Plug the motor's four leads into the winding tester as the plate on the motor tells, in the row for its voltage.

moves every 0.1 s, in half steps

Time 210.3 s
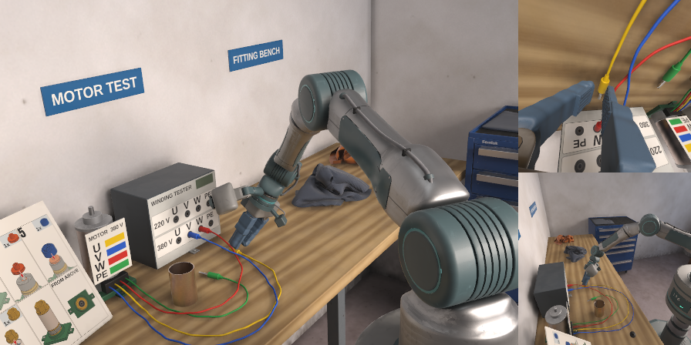C520 R475666570446584506442468425018e534554494

R495520488
R496518491
R497510495
R499504496500500500503
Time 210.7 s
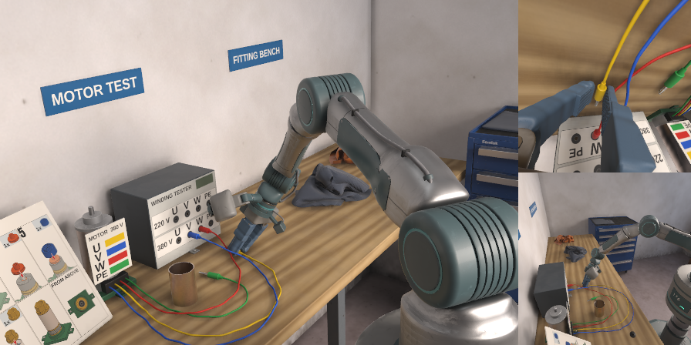C520 R474669569446584506442468425018e534555494

hold
R499504496498500501482
hold
R499504496
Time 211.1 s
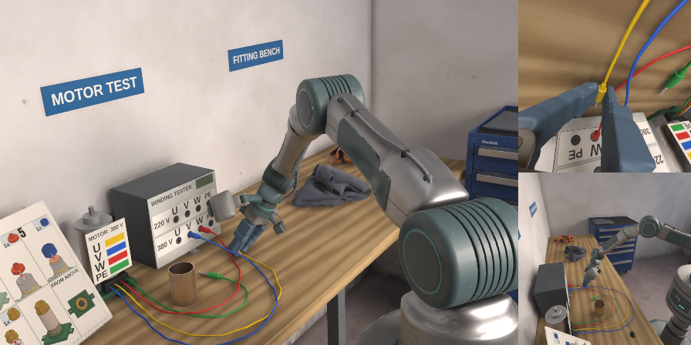C520 R474670569446584506442468425011e533556494

hold
hold
hold
R502484499503500497500
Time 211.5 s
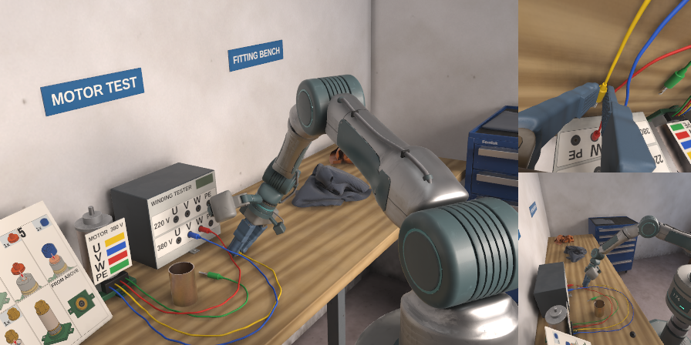C520 R474670569445584505443467425010e534556494

R504464501506498495500
R505432506511498491500
R500416500514498487500
R470426481517496486500
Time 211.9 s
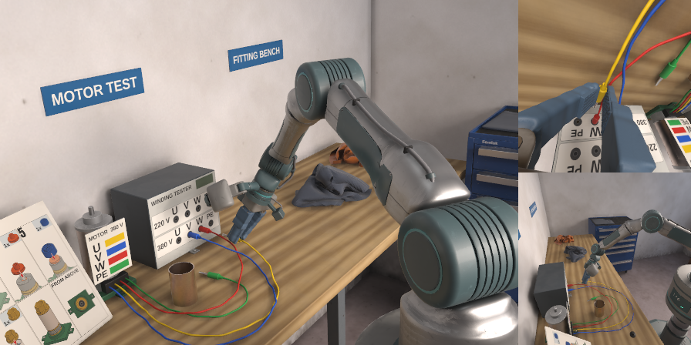C520 R474658570450586511442476422010e533546490

R441456460517496484500
R421484448517498486500
R416500446513498489500
R421514463509498492500
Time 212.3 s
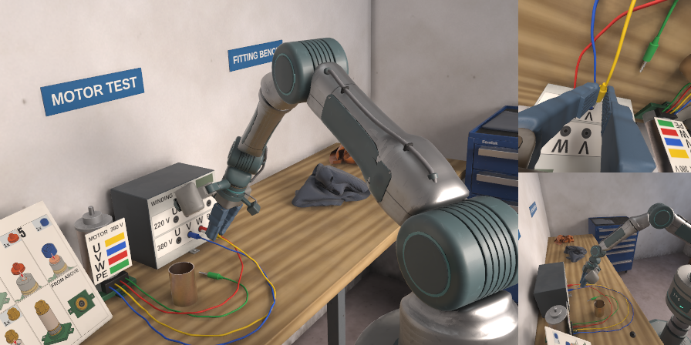C520 R462653562458589519441490420010e522537481

R430524484506498495500
R449526502
R468520510502500501500
R488508507502500501500
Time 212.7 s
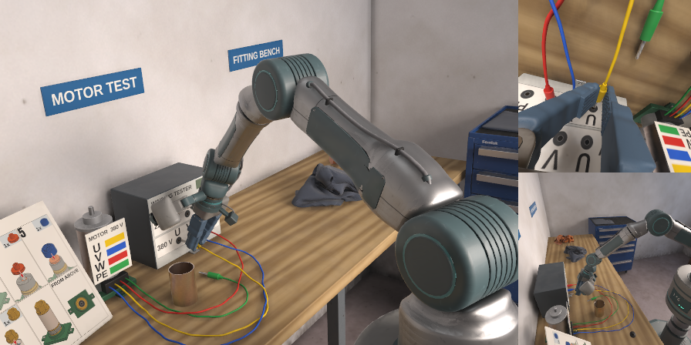C520 R448659560461589522442494419010e515544481

R496500501
R501496498
hold
hold
R498496501500498500500
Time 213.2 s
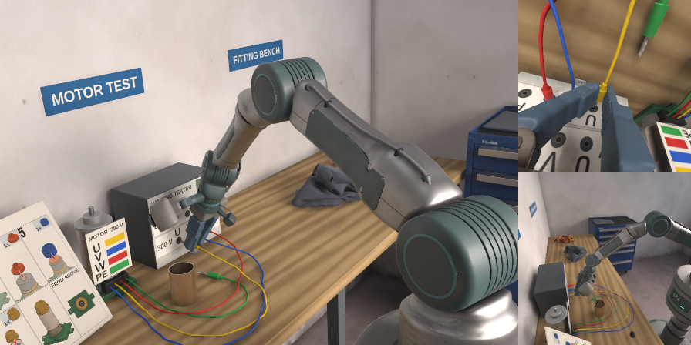C520 R447660561461589522442495419010e514545481

R494496507
R489498509501498498500
R485498510
R482496511
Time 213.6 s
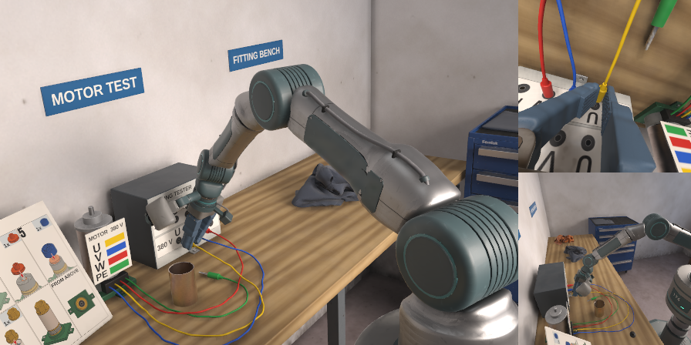C520 R445660563461590522443495418010e513548482

R479496515
R476496518
R474496519
R476494518
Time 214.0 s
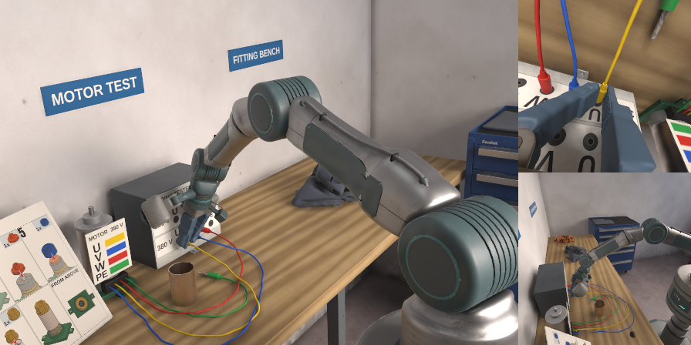C520 R441660566462590521443495418010e512554483

R476494518
R482494513
hold
hold
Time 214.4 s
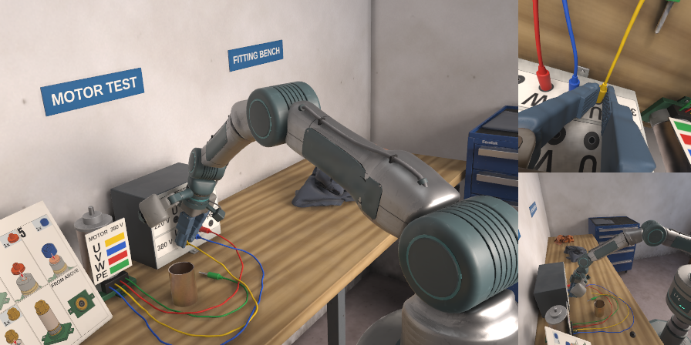C520 R440660566463590520443495418010e511556483

R492494506
R498494501
R502494499
R503494497
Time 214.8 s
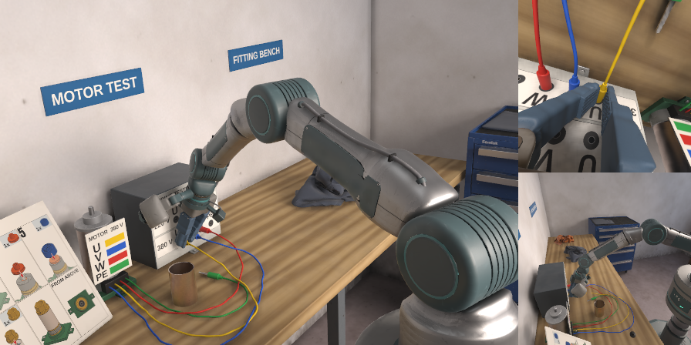C520 R440660566462590521443495418010e511555483

R504496495
hold
hold
R501496498
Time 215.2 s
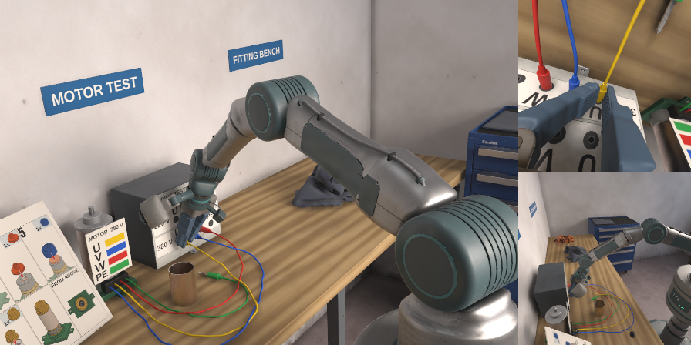C520 R440660566461589522443495418010e511553483

R501496498500500500510
R501496498500500500508
R504494495
R506480493
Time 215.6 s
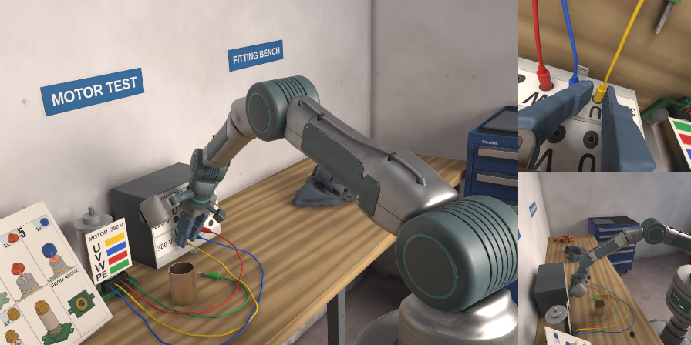C520 R440659566461590522443495418018e512553483

R512466487499500502500
R534456468494498505500
R557458446490494507500
R568472430482488513500
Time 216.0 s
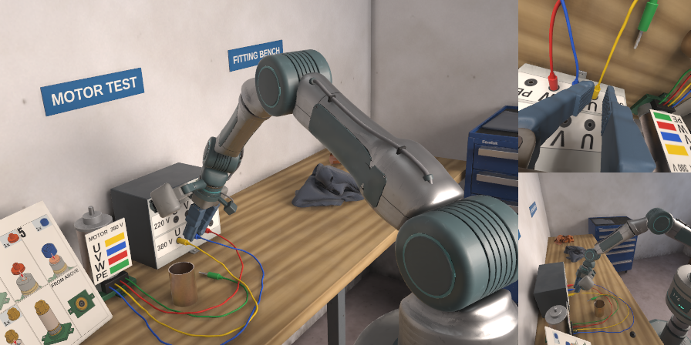C520 R449651559457589516446489417018e517542480

R566492423474484518500
R563512425474484519503
R558524429479488517503
R545528446485492510503
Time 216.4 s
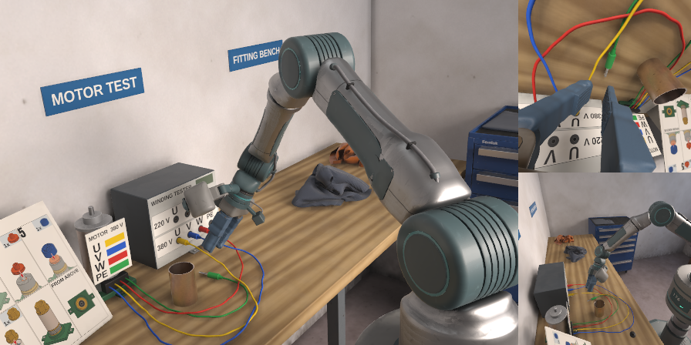C520 R462655544445584497457469415021e527536482

R526526466
R513516483
hold
hold
hold
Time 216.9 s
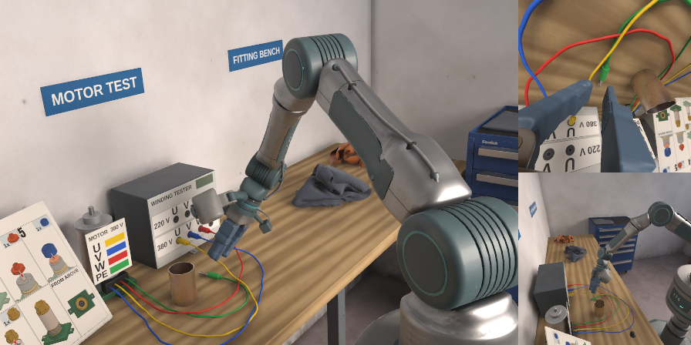C520 R464658542445583495458467416021e528536483

hold
hold
R471506498
R445518497502502499500
R446532491
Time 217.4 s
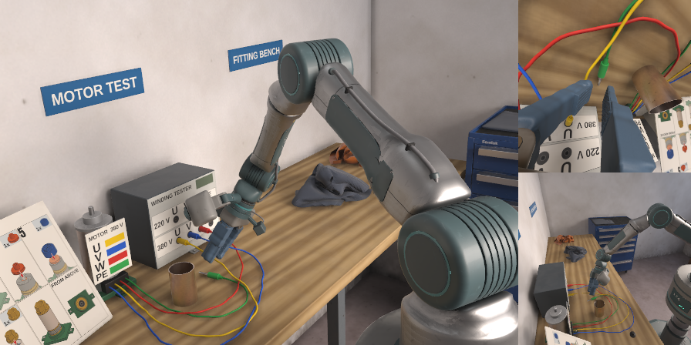C520 R460659542445583495458467416021e525539483

R470536489
R501528498
R519516506
R528512496
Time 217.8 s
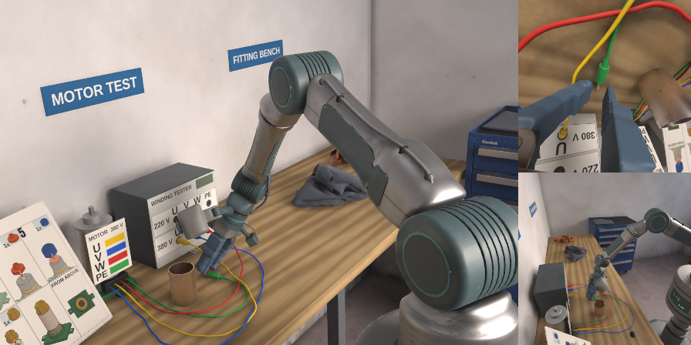C520 R456666541446584496457468416021e523543484

R530514482
R528514477
R525512480
R517508486
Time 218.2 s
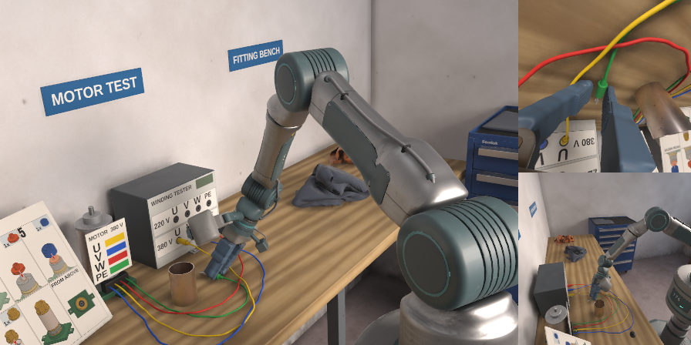C520 R462669539445584497457469415021e525542485

hold
R504508493496500499479
hold
hold
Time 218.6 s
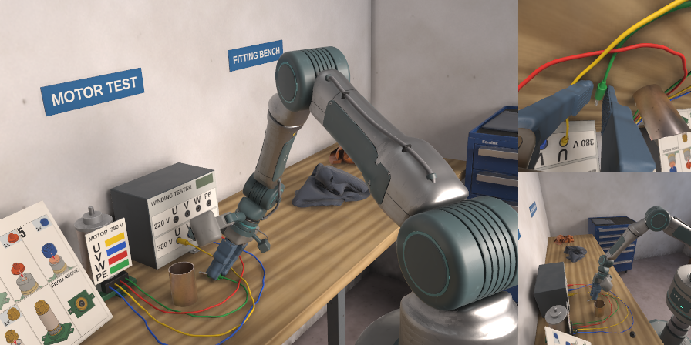C520 R463669538446584497457469415020e525542485

hold
hold
hold
hold
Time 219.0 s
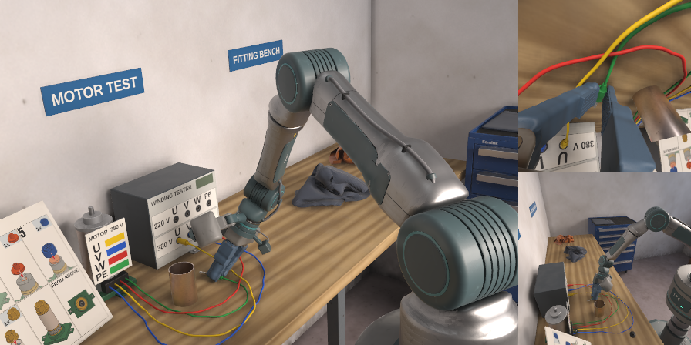C520 R463670538445584496457468416011e525542485

hold
R499486498
R496466499
R493436502
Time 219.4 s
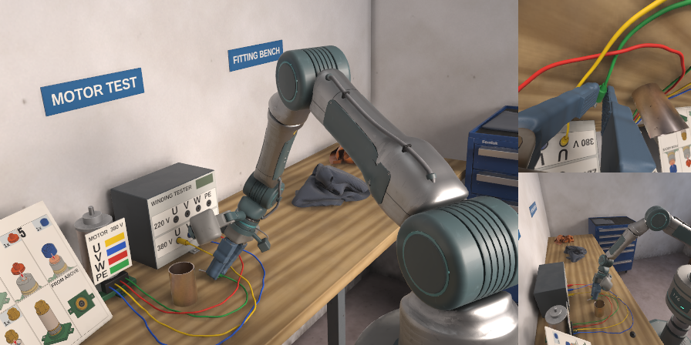C520 R463667538446584496457468416010e525540484

R493414504
R493402504
R493400504
R495398503502500499500
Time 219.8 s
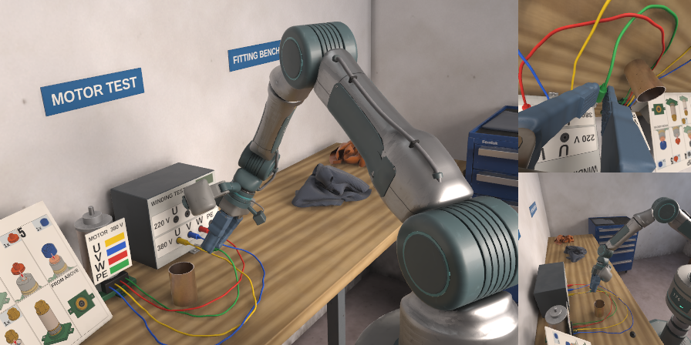C520 R461648539446584496457468416010e528530478

R499396502
R502394501502502499500
R502394501502502499500
R502394501503502497500
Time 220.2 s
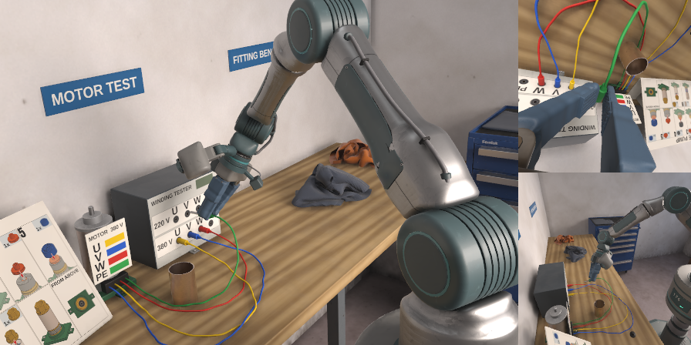C520 R461629540446584498455470416010e531518470

R502394501505502497500
R502394501
R502394499502502499500
R502394501503502497500
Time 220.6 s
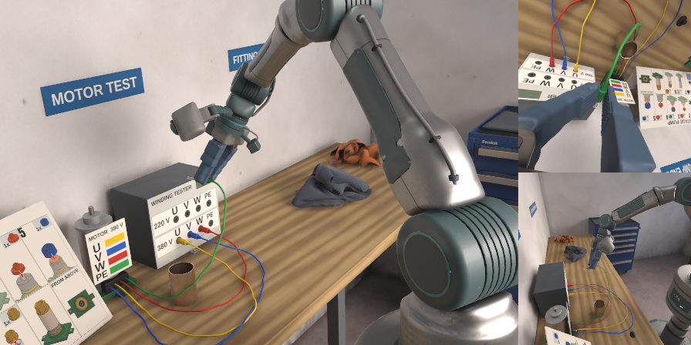C520 R461607541448585501454473416010e535509462

R502394501
R502396501504500499500
R504402501504502499500
R502424499502502499500
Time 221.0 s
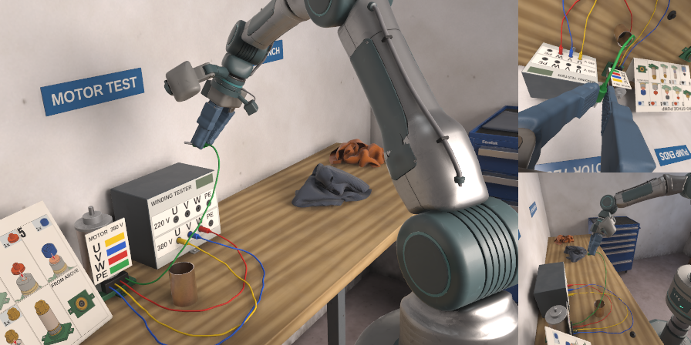C520 R462583542449586505452476416010e537504456

R501450498
R498476499
R501490498
hold
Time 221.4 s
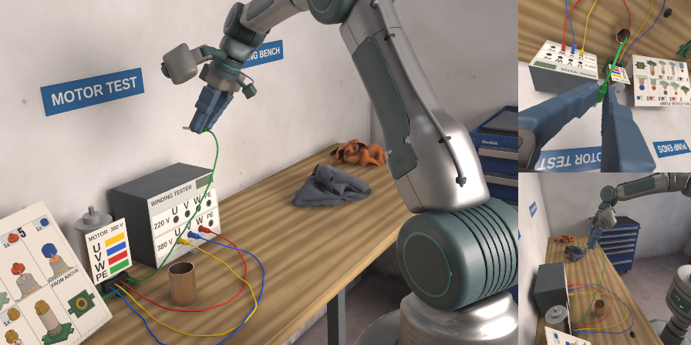C520 R462577542450586505451476416010e537503455

hold
hold
hold
hold
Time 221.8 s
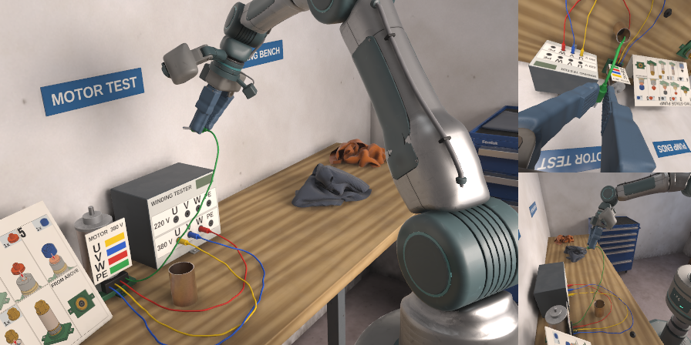C520 R462577542450586505451476416010e538503455

hold
hold
hold
hold
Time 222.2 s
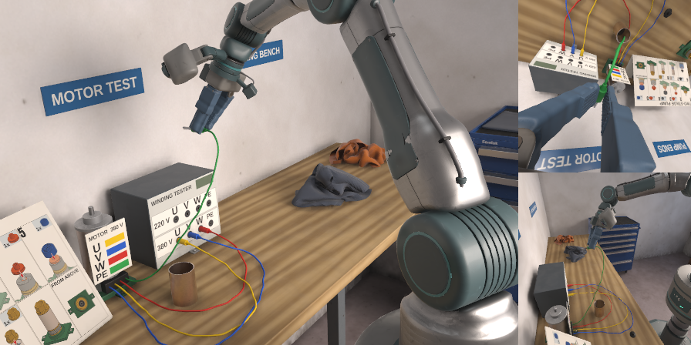C520 R462577542450586505451476416010e538503455

R505508506502500499500
R509522519503502497500
R517544540505504497500
R523562557507504496500
